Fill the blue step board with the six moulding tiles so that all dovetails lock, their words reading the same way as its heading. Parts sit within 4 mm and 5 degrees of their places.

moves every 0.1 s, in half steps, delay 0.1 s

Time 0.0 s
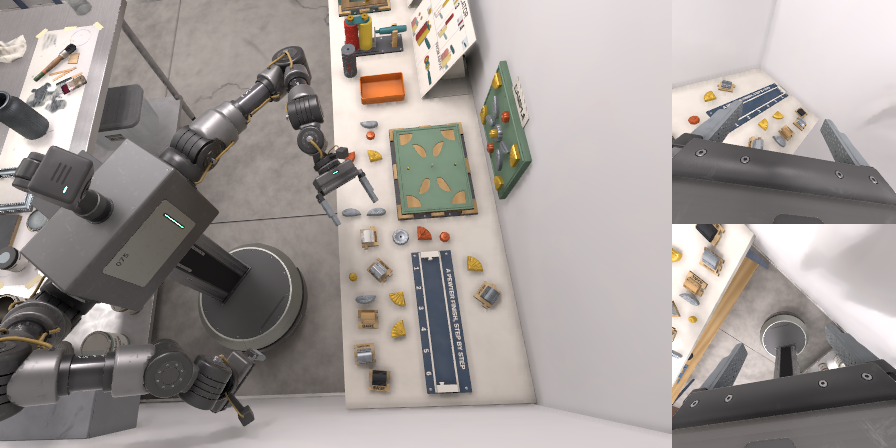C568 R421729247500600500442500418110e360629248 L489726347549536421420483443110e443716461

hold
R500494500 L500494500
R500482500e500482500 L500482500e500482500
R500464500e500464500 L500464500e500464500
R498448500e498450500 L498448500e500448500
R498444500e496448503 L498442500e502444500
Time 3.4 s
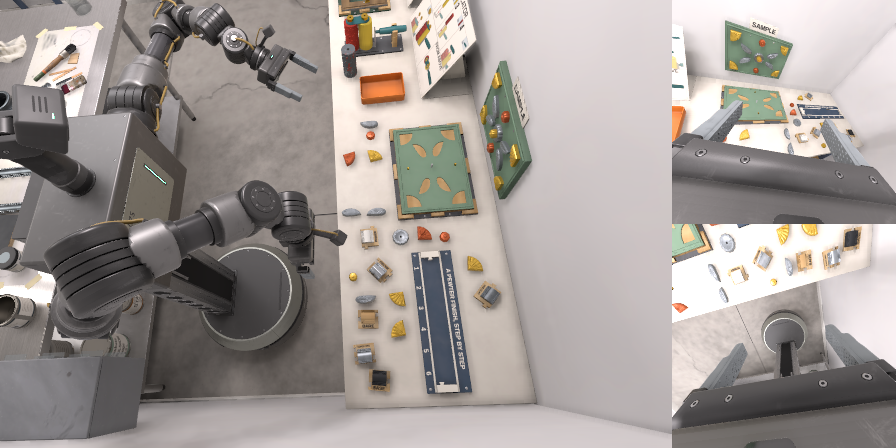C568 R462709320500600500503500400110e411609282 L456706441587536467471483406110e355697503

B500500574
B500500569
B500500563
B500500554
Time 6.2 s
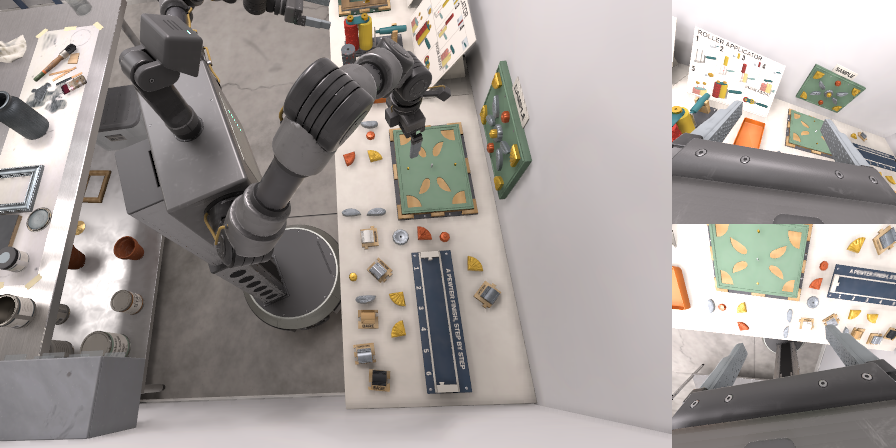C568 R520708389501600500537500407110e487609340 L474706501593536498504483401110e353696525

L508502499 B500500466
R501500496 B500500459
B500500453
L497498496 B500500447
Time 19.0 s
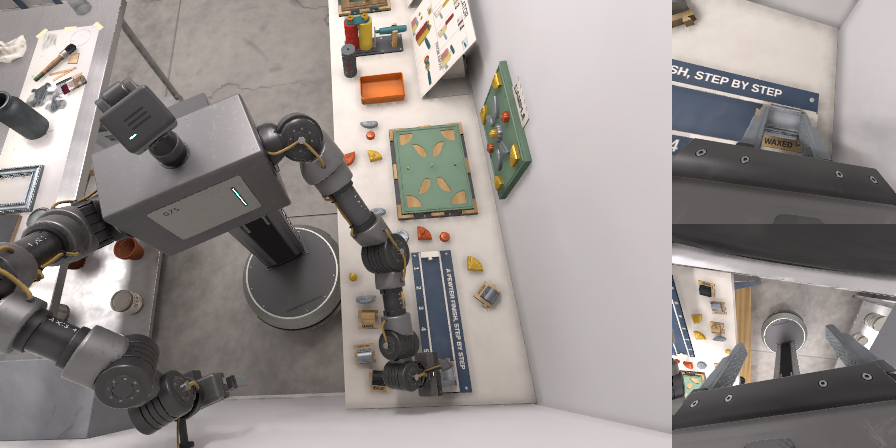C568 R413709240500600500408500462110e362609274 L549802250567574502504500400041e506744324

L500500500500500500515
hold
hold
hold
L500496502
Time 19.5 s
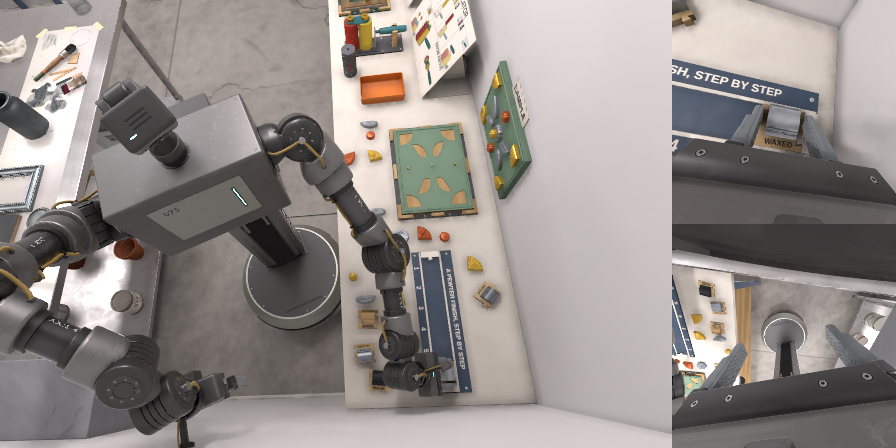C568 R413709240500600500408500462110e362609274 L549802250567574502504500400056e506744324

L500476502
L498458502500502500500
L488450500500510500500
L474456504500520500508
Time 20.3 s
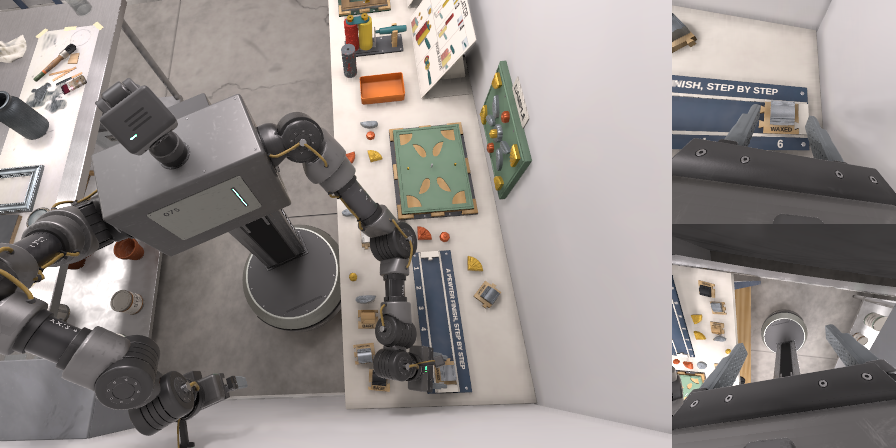C568 R413709240500600500408500462110e362609274 L542791251567574489484500401064e512747334

L415500516500562498500
L411502514500562498500
L411502514500562500500
L409500515498564500500e502524564
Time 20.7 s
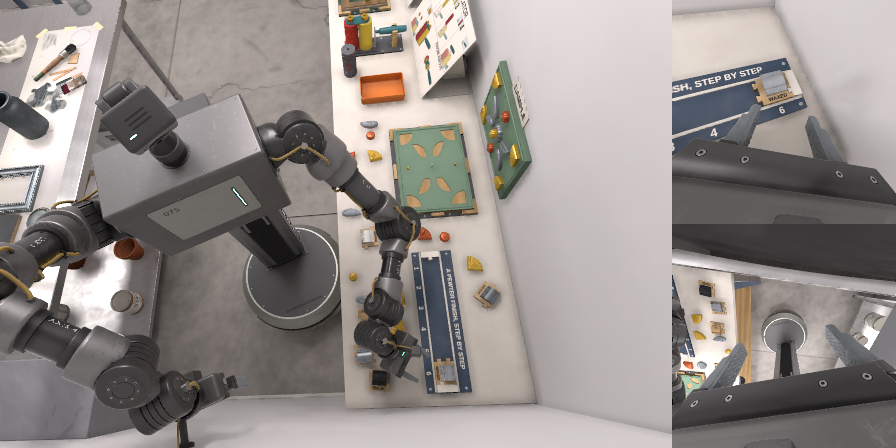C568 R413709240500600500408500462110e362609274 L526790253559573464447500415064e516751348

L409500517498564500500
L408502519498562498500
L408502519498562498500
L408508519498562500500
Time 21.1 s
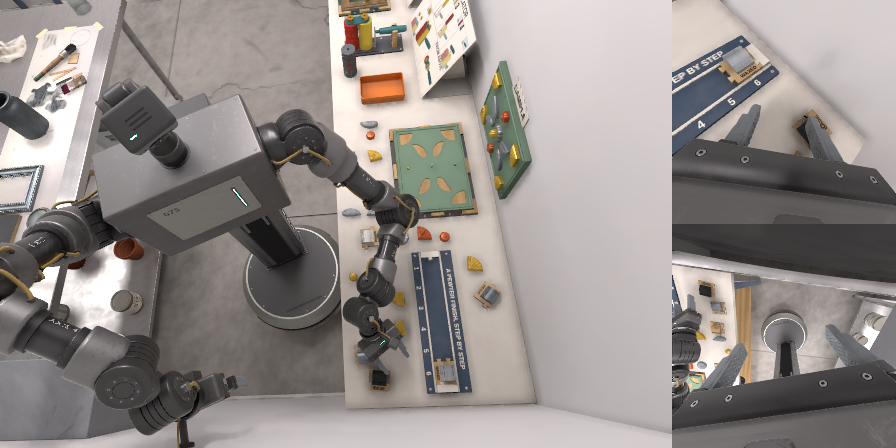C568 R413709240500600500408500462110e362609274 L509790256539572443417500444064e516755359

L416520518498556500500e502506536
L426534516500550500500
L441536513500538500500
L463526508500526502500
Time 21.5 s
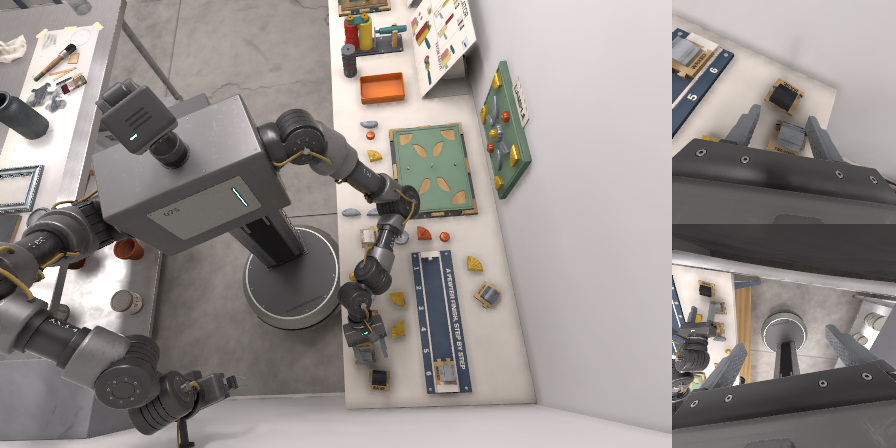C568 R413709240500600500408500462110e362609274 L492793259516571432403500478064e517756366

L481514505500514502500
hold
hold
hold
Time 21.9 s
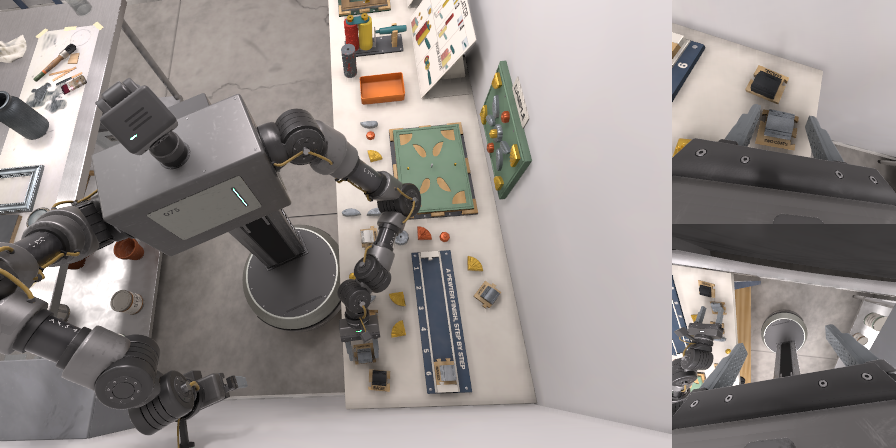C568 R413709240500600500408500462110e362609274 L487796261507571430401500490064e518755367

L502518498
L504534497498500500492
L502540498
L502530500
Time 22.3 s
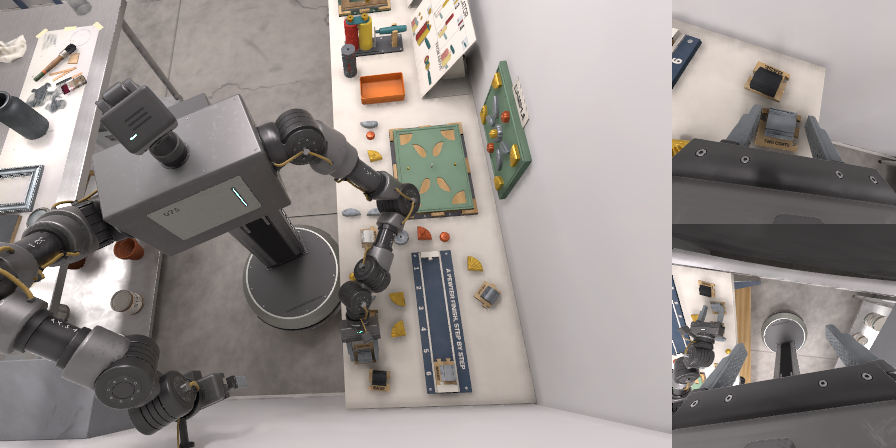C568 R413709240500600500408500462110e362609274 L488801260507571430401500490056e517756368

L500518500
L500510500
L500504500
hold
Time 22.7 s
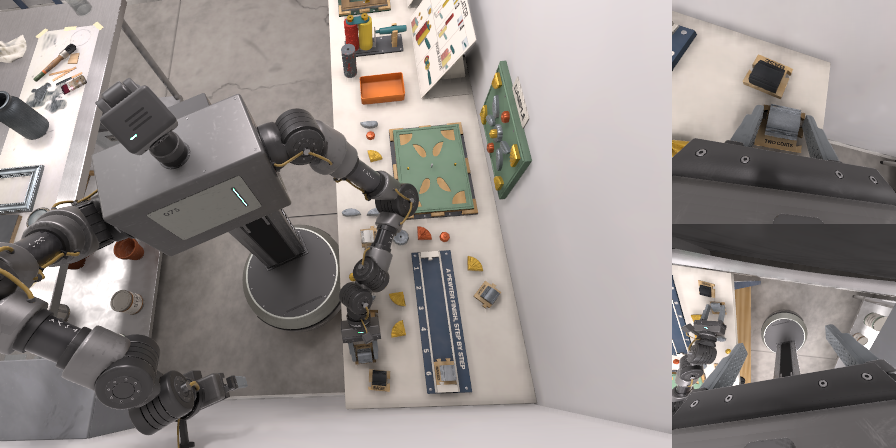C568 R413709240500600500408500462110e362609274 L488804260507571430401500490056e516757369

hold
L500498500500500500474
hold
hold
hold
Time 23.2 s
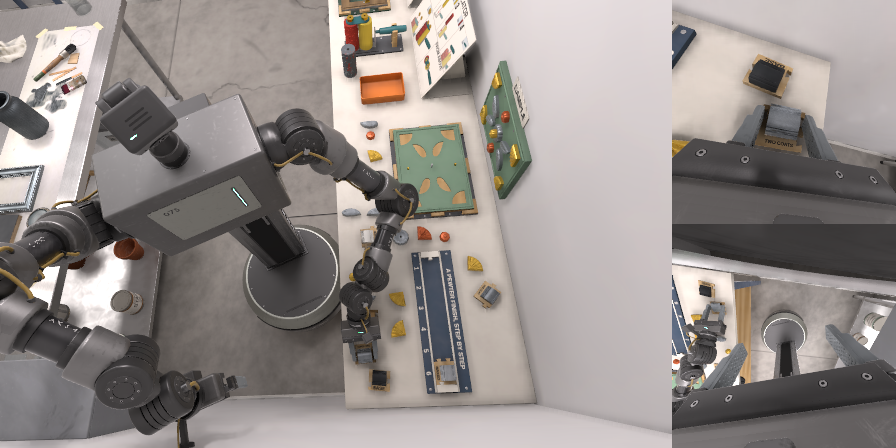C568 R413709240500600500408500462110e362609274 L488804260507571430401500490046e516757369

hold
hold
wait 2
L500470500
L502444500500498498500
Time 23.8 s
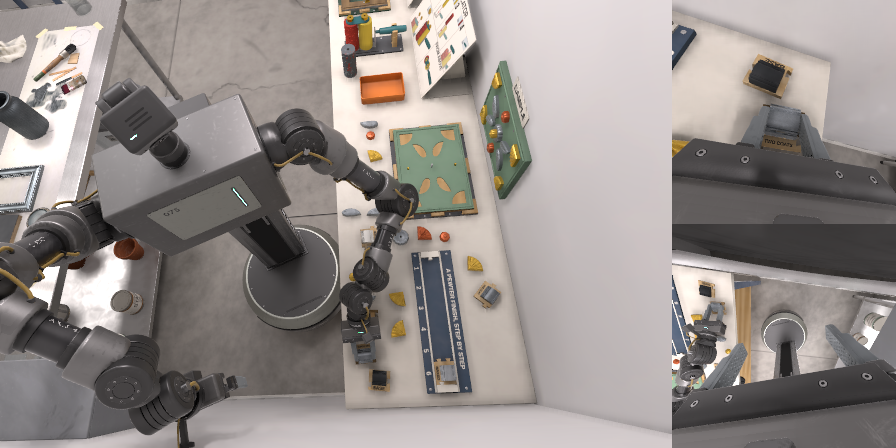C568 R413709240500600500408500462110e362609274 L488804260507571430401500490041e516757369

L514436500500490498500
L527452502502480500500
L549462500500466502500
L567468499500456500500
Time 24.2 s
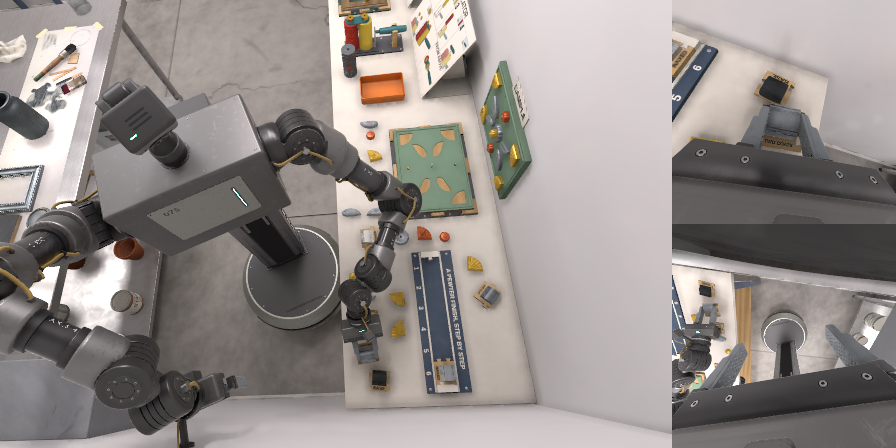C568 R413709240500600500408500462110e362609274 L491793260513571431402500482041e518755367

L579480501500446500500
L585492503500442500500
L590500504500438500500
L592500506502438498500
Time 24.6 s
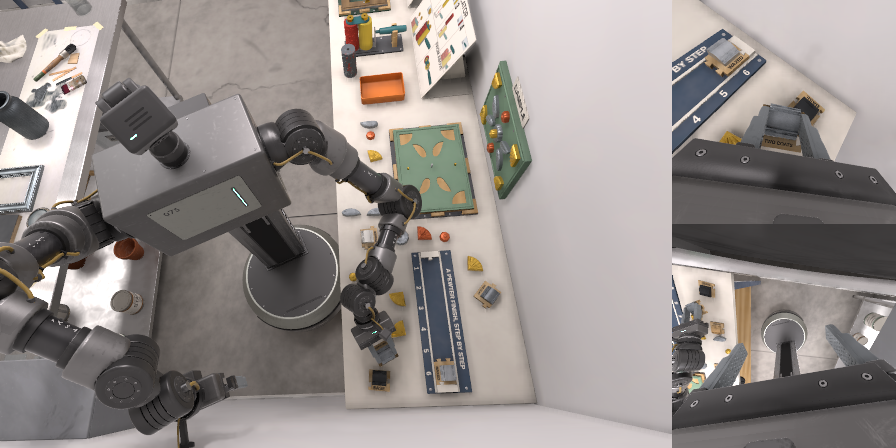C568 R413709240500600500408500462110e362609274 L506790261535571439414499449041e518755365

L590498508502438498500
L586498508500438500500
L586500508500438500500
L584500509500438500500
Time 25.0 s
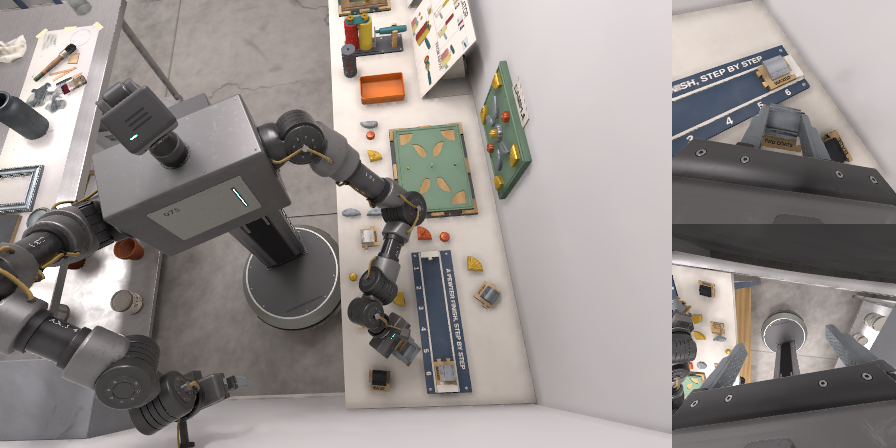C568 R413709240500600500408500462110e362609274 L523790262557571459441500419041e520751359

L584500509500440500500
L580500509500440500500
L574508508500444500500
L564516508500450500500
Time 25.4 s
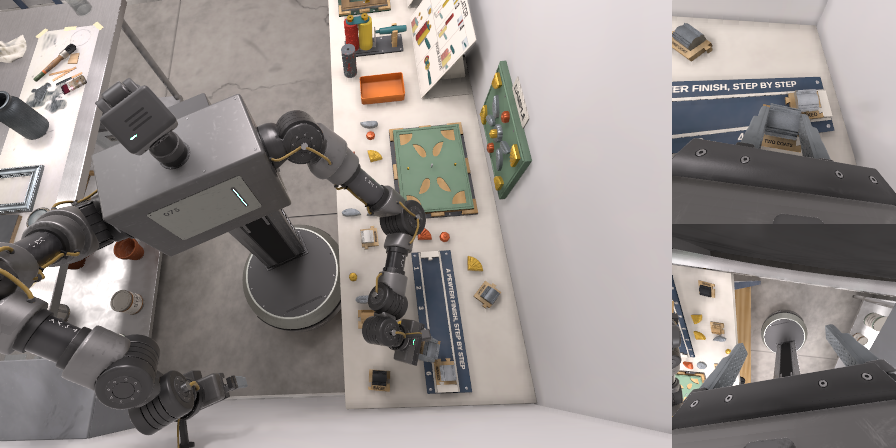C568 R413709240500600500408500462110e362609274 L539790264568571484477499403041e519750350

L550522506500462500500
L535520505500474500500
L521512503500484500500
L511510502
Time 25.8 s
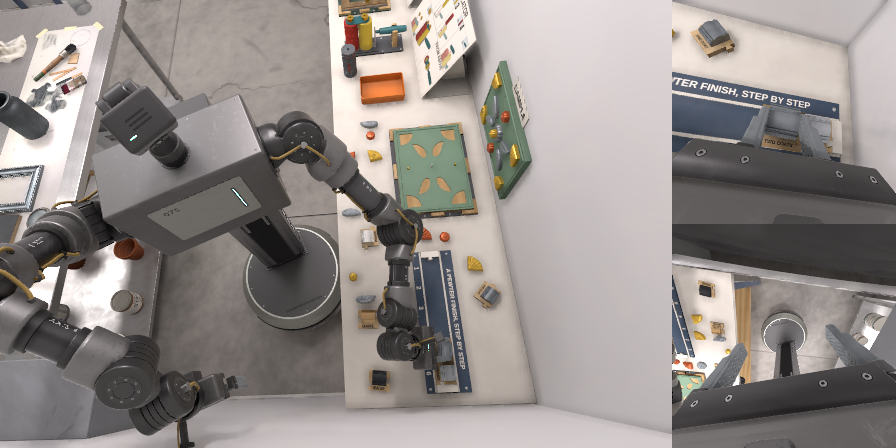C568 R413709240500600500408500462110e362609274 L548794265570571501501500400041e517748343

L504516501
L500526502
L498522500500500498500
hold
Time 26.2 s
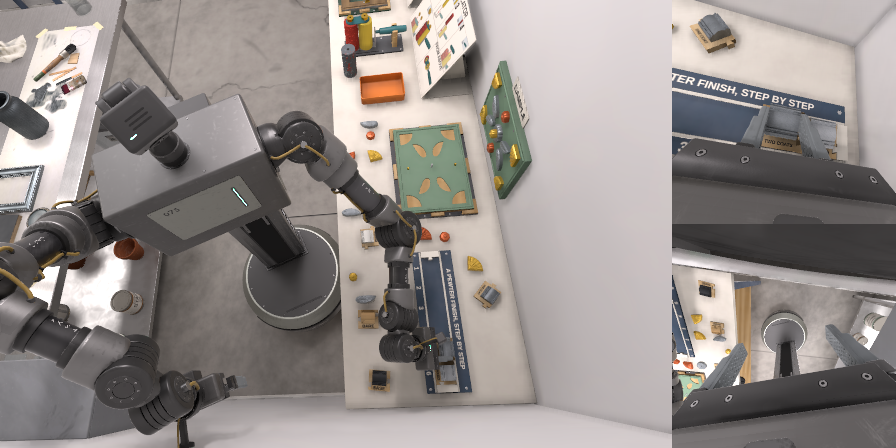C568 R413709240500600500408500462110e362609274 L549798266570571502503500400041e516749342

L500500498500500500500
hold
hold
hold
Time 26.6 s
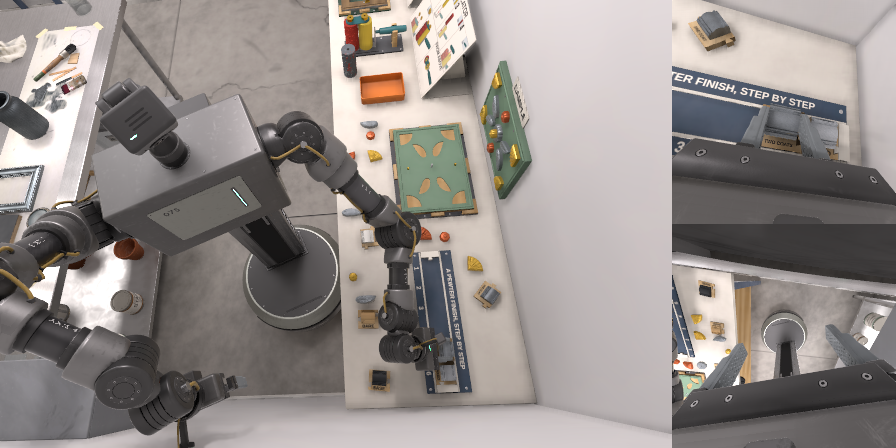C568 R413709240500600500408500462110e362609274 L549798266570571502503500400041e515749341

hold
hold
L498500500
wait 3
L500502498
L500504498
L500508498
L498512500
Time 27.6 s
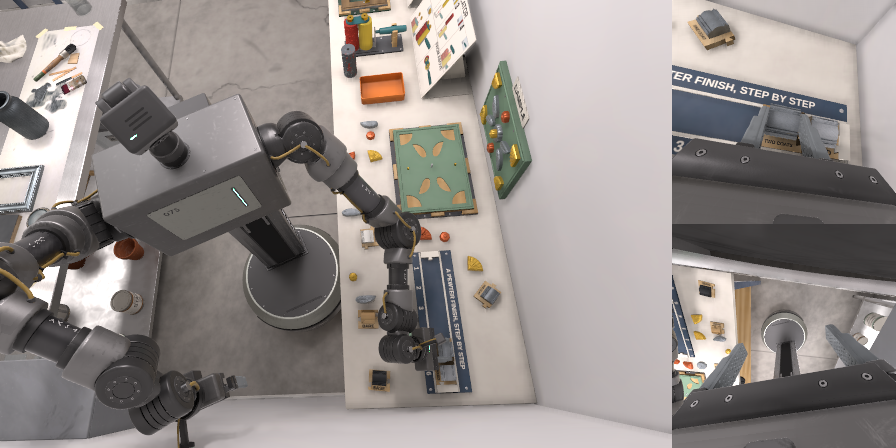C568 R413709240500600500408500462110e362609274 L549799265570571502503500400041e515749341

L498516500
L500518502
L500512500
hold
